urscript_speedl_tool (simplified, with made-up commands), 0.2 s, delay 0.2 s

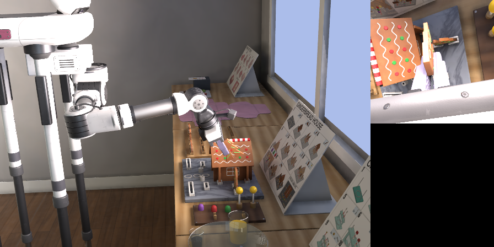R 113 559 1469, 42 87 26, 4 27 -96, 7. Base. Camera 1529, -1 30 95, 100 4 0

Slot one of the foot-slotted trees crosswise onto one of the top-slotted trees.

speedl(in_tool([-0.002, 0.003, 0.011, 0.00, 0.00, 0.00]), a=5)
rq_move(245)
set_base([0.000, 0.000, 0.00])
